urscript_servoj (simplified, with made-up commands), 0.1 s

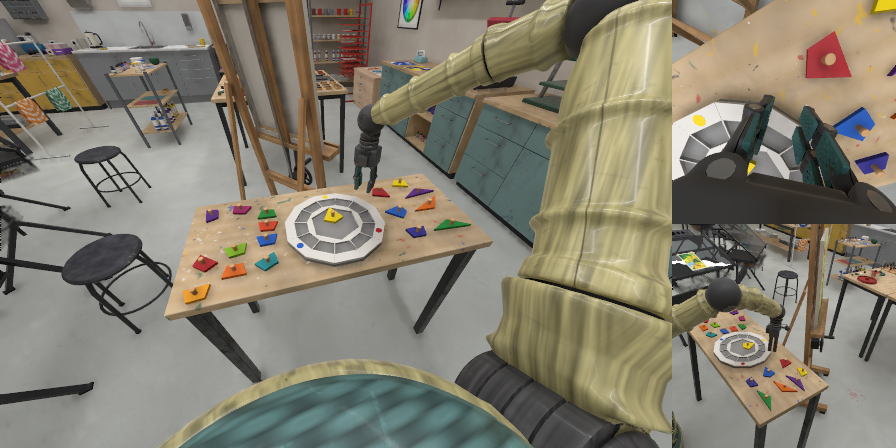R joints 142 36 17 98 -47 -57 69, 759 -387 883, 0 1 -100, -74 -67 -1, 36. Torso joints 495. Base. Head -21 43. Camera 127 -31 1349, 68 -26 -68, -36 -93 0
servoj([2.4697, 0.6255, 0.2914, 1.7046, -0.8123, -0.9945, 1.2015])
rq_move(173)
set_torso([0.495])
set_base([0.000, 0.000, 0.0000])
set_head([-0.3663, 0.7511])

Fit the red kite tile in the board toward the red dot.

servoj([2.4354, 0.6640, 0.2770, 1.6129, -0.8225, -1.0232, 1.1173])
set_base([0.000, 0.000, -0.0003])
set_head([-0.3645, 0.7512])
